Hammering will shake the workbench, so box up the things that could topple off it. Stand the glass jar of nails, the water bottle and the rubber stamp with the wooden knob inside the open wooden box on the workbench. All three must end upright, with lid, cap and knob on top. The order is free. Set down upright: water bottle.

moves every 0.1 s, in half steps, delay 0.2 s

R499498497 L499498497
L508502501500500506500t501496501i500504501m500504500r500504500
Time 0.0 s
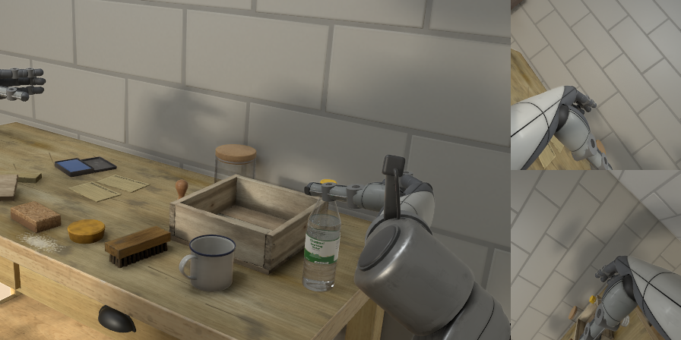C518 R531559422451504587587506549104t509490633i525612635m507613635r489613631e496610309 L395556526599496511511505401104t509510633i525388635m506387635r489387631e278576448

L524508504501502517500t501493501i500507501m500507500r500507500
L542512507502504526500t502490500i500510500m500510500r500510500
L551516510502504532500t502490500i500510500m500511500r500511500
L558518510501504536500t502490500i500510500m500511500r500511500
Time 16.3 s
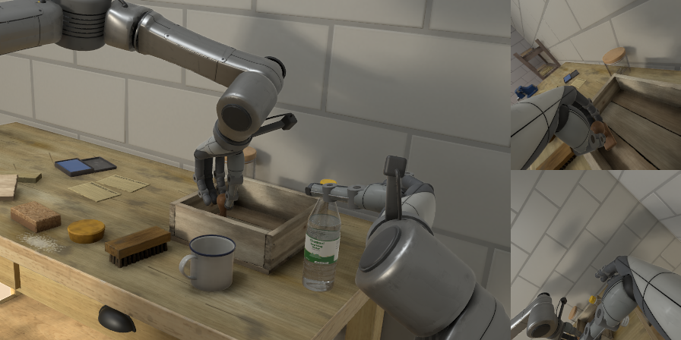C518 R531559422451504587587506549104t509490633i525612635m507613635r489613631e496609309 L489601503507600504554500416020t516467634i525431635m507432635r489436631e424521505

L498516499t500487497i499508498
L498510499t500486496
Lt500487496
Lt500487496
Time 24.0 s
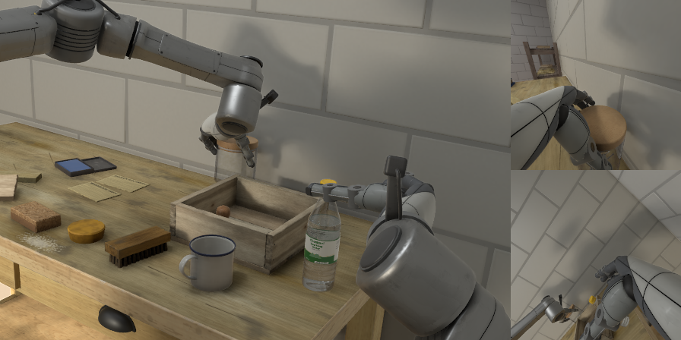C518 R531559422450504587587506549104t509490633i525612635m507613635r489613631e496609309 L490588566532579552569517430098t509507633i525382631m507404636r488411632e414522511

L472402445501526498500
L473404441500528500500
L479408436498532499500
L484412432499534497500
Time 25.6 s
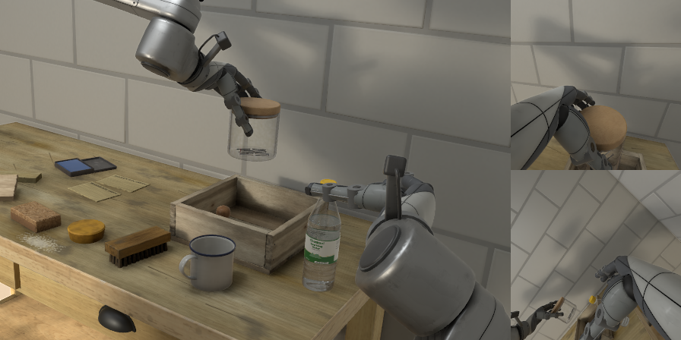C518 R531559422451504587587506549104t509490633i525612635m507613635r489613631e496610309 L500568520564577509493517402098t509507633i525382631m507404636r488411632e389503515

L496538499
hold
hold
hold
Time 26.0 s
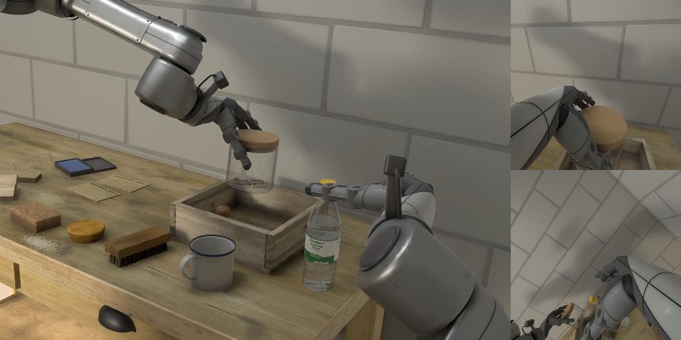C518 R531559422451504587587506549104t509490633i525612635m507613635r489613631e496610309 L500579520564577509492517402098t509507633i525382631m507404636r488411632e392508516

L499496497
hold
L499508497
L496526499
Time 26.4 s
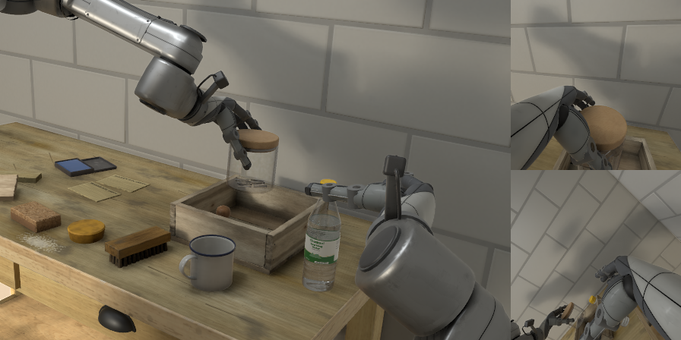C518 R531559422451504587587506549104t509490633i525612635m507613635r489613631e496610309 L500579520564577509492517402098t509507633i525382631m507404636r488411632e392508516

L496548499
L496560499
L498558499
L497550497
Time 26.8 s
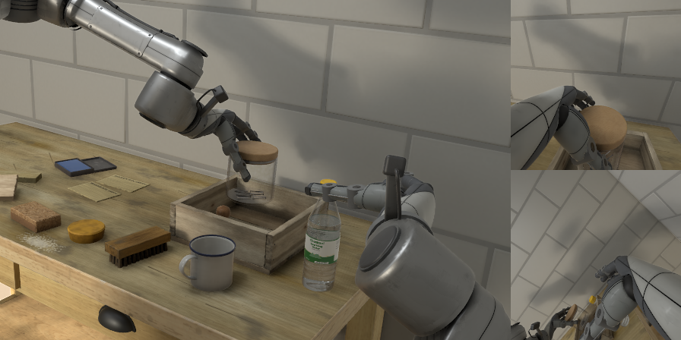C518 R531559422451504587587506549104t509490633i525612635m507613635r489613631e496610309 L500588520564577509493517402098t509507633i525382631m507404636r488411632e395513517

L497540497
L497530497
L498520499e516512497
L496512499
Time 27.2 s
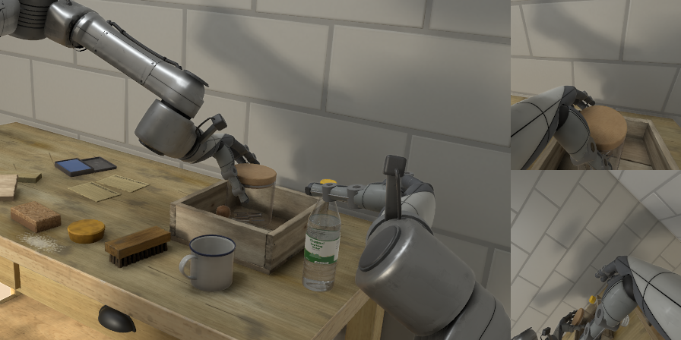C518 R531559422451504587587506549104t509490633i525612635m507613635r489613631e496610309 L500598520564577509492517402098t509507633i525382631m507404636r488411632e398519517

L496506499
hold
hold
hold
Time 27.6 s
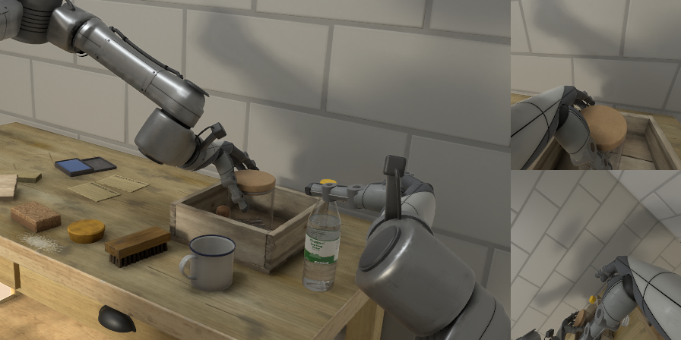C518 R531559422451504587587506549104t509490633i525612635m507613635r489613631e496610309 L500600520564576509493518402098t509507633i525382631m507404636r488411632e399520517

L498502499t502488502m500505500r500507499
L500500500t500499500m500501500r500501500
Lt500501500i500499500m500499500r500499500
Li500499499
Lt500500501i500498499m500499500r500499500
Li500498498m500498500r500499500
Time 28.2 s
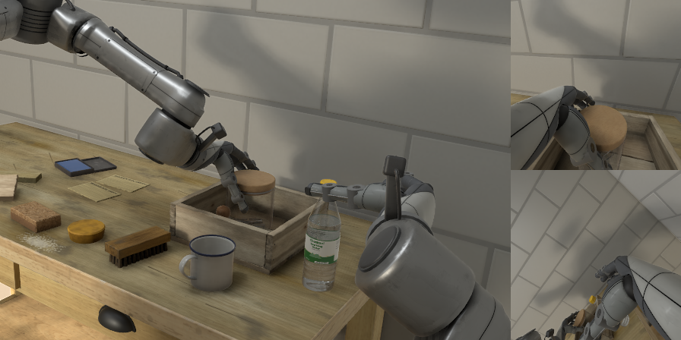C518 R531559422451504587587506549104t509490633i525612635m507613635r489613631e496610309 L500600520564577509493518402101t509509633i525381631m507403636r488409632e399520517

Lt499504499i500494496m500494500r500494500
L496496499t499508497i500491494m500488500r500488499
L488484498t499510495i500491494m500485499r501485499
L480470498t499506496m499485496r501486499
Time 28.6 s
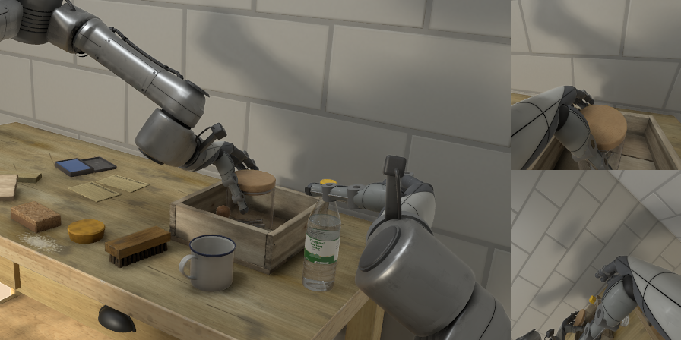C518 R531559422451504587587506549104t509490633i525612635m507613635r489613631e496610309 L500600520564577509493517402104t508513632i525375627m507397636r488404632e399520517

L470450496t500501499i500499499m499490496r501489499
L465438493t500498500i500501501r500489497
L460430487i500502502r500490497
L456432479i500502502r500493497
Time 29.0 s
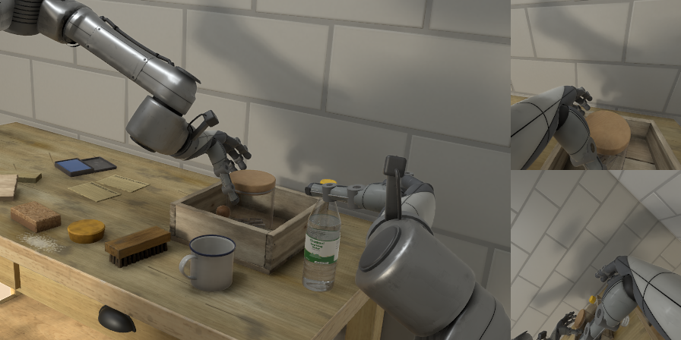C518 R531559422451504587587506549104t509490633i525612635m507613635r489613631e496610309 L494591519564576509493517402104t508518629i525371624m506382632r489387631e392514518

L452450472i500503502
L454474468i500503502e473480500
L469492477i500503502
L489498490i500503502
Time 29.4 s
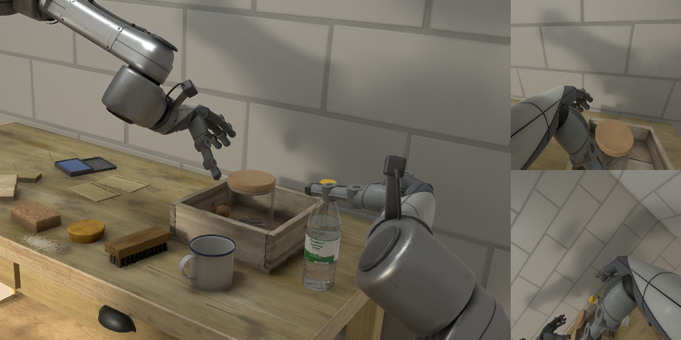C518 R531559422451504587587506549104t509490633i525612635m507613635r489613631e496610309 L484581513564576509493518402104t508517629i525374626m506381632r489380628e383508518

Li500503502
Li500503502
R500498500t500501500i500499500m500498500r500498500 Li500503502
R512506508493500496500t501505501i500495501m500495500r500495500 Li500503502
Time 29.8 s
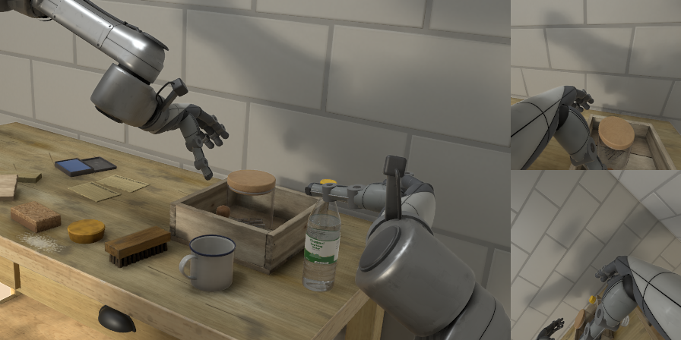C518 R531559422451504587587506549104t509490633i525612635m507613635r489613631e496610309 L484581513564577509493517402104t508517629i525378629m506381632r489380628e383507518

R525514519484502491500t501508501i500492501m500492500r500492500 Li500503502
R536520531475502486500t501506500i500495500m500490500r500490500 L498498499
R538522538472502482500t501504500i500497500m500495500r500495500
R535524541470502482500t501503500i500497500m500495500r500496500
